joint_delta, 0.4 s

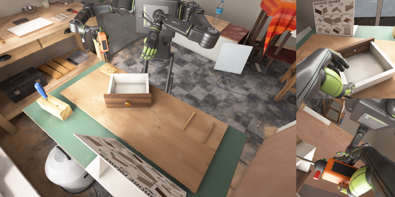R joints 137 108 -140 115 -23 70 18, 342 -275 1078, 69 68 -24, -68 72 9, 36, tips 11 21 124, 24 70 125, 7 72 125, -10 43 56, -22 42 51. L joints 87 24 -80 135 49 -101 127, 378 -15 1060, 12 -40 -91, -97 -25 -1, 36, tips 15 -21 124, 21 -73 126, 4 -72 125, -12 -73 122, -28 -75 109. Torso joints 442. Base. Camera 1182 199 1594, -65 -14 -74, -23 97 1

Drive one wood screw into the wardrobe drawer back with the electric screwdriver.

R553527471496474520527485t506539486i497480494m499481493r500500500l501500500 L499500499500499500500500t500501500i500499500m500500500r500500500l500500500 B500500500
